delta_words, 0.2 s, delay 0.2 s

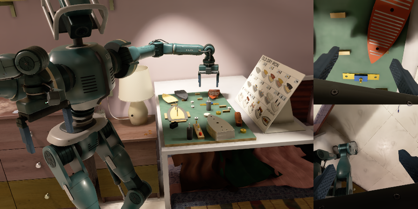R -302 328 617, 0 100 0, -56 0 -83, 110. L 278 504 1502, 0 100 -1, 98 0 -22, 90. Base. Camera 603, -2 38 93, 100 6 0

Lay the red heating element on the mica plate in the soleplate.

R right 0 L right 41 down 12 away 41 tipaway 1 cw 3 B500500500
